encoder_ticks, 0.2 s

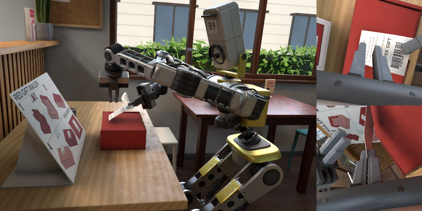R joints 118 38 -120 130 7 -41 31, 469 2 142, 73 63 -26, -34 0 -94, 0. L joints 108 16 -90 57 -59 86 -46, 545 24 171, 0 -42 -91, -100 1 0, 13. Torso joints 226. Base. Camera 565 1104 424, -18 -95 -25, -98 17 5
3389,2484,678,3530,2124,1578,2395,0,3277,2233,1022,2702,1371,3028,1519,13,226,0,0,2048

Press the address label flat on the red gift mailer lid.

3339,2483,680,3540,2076,1547,2400,0,3252,2248,1014,2735,1358,2998,1523,13,226,0,0,2048
